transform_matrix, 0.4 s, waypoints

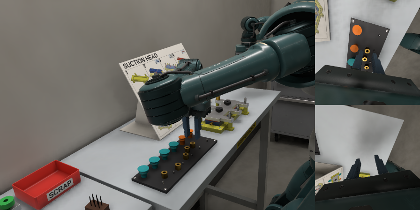R 357 -362 121, 0 1 -100, -91 -41 0, 41. L 344 184 56, 0 0 -100, -100 -2 0, 26. Base. Camera -67 893 468, 57 -75 -35, -81 -58 -8
right matrix: 0.409 -0.912 -0.001 0.357 -0.912 -0.409 0.006 -0.362 -0.006 -0.002 -1.000 0.121; gripper: 0.041
left matrix: 0.024 -1.000 -0.001 0.344 -1.000 -0.024 0.002 0.184 -0.002 0.001 -1.000 0.056; gripper: 0.026
base: 0.000 0.000 0.000

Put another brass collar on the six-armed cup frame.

right matrix: 0.408 -0.913 0.000 0.357 -0.913 -0.408 0.006 -0.362 -0.006 -0.002 -1.000 0.121
left matrix: 0.024 -1.000 -0.001 0.344 -1.000 -0.024 0.002 0.183 -0.002 0.001 -1.000 0.028
